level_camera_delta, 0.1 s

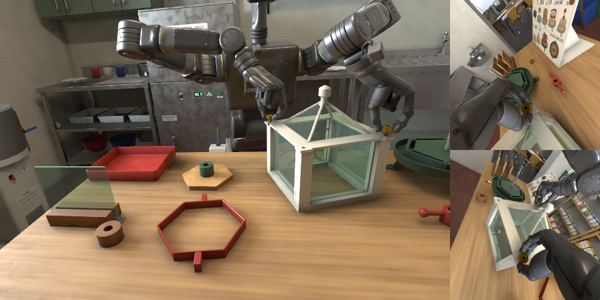R 116 210 732, 0 100 0, 81 0 -59, 19, tips 15 30 124, 24 65 125, 6 64 125, -10 43 56, -22 42 51. L 356 210 572, 0 100 -1, -100 0 7, 19, tips 14 -30 124, 24 -63 125, 6 -64 125, -10 -43 56, -22 -42 51. Base. Camera 399, -3 39 92, 100 7 0

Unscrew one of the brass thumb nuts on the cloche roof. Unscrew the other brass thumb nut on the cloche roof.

R501499500499486499485t501514496i499494498m500494497r500499500l501500500 L499500501501482500485t503486496i499508498m500507497r500500500l501501501 B500500500
